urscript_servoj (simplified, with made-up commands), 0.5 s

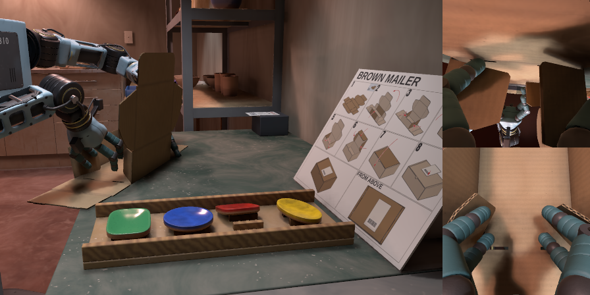R joints 46 36 -60 117 73 -70 67, 389 25 47, 0 61 -79, 100 -1 0, 55, tips 18 -36 130, 19 36 131, -19 36 131, -19 -36 131. L joints 70 77 -94 101 -42 60 1, 405 225 25, -7 -78 -62, 100 -2 -8, 112, tips 19 95 113, 19 -42 130, -19 -98 110, -19 93 114. Torso joints 583. Base. Camera 909 -804 306, -25 94 -24, 97 26 0
right: servoj([0.8050, 0.6212, -1.0527, 2.0382, 1.2719, -1.2237, 1.1750])
right: rq_move(129)
right: set_thumb([0.018, -0.036, 0.130])
right: set_index([0.019, 0.036, 0.131])
right: set_middle([-0.019, 0.036, 0.131])
right: set_ring([-0.019, -0.036, 0.131])
left: servoj([1.2253, 1.3387, -1.6373, 1.7668, -0.7407, 1.0485, 0.0146])
left: rq_move(0)
left: set_thumb([0.019, 0.095, 0.113])
left: set_index([0.019, -0.042, 0.130])
left: set_middle([-0.019, -0.098, 0.110])
left: set_ring([-0.019, 0.093, 0.114])
set_torso([0.583])
set_base([0.000, 0.000, 0.0000])

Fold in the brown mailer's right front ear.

right: servoj([0.7847, 0.6926, -1.0186, 2.0571, 1.3197, -1.2149, 1.1206])
right: rq_move(127)
right: set_thumb([0.018, -0.037, 0.131])
right: set_index([0.019, 0.036, 0.132])
left: servoj([1.2306, 1.3371, -1.6448, 1.7838, -0.7861, 1.0303, 0.0326])
left: set_index([0.019, -0.044, 0.129])
left: set_middle([-0.019, -0.093, 0.114])
left: set_ring([-0.019, 0.083, 0.122])
